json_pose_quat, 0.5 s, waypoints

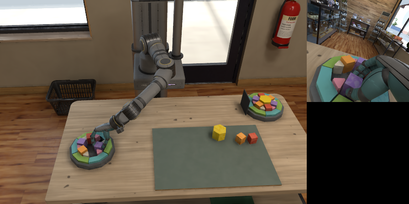R 629 -240 54, 37 -24 -90, -33 -94 12, 27, tips 13 20 105, 20 59 105, 5 59 105. Base. Camera 1419 -23 974, -75 2 -66, 3 100 -1
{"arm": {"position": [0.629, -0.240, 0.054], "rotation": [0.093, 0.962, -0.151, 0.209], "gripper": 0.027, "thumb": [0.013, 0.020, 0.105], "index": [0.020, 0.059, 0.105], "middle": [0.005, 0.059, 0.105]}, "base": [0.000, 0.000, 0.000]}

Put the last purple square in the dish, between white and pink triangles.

{"arm": {"position": [0.632, -0.230, 0.052], "rotation": [0.091, 0.961, -0.155, 0.208], "gripper": 0.012, "thumb": [0.014, 0.032, 0.102], "index": [0.019, 0.052, 0.103], "middle": [0.004, 0.053, 0.104]}}
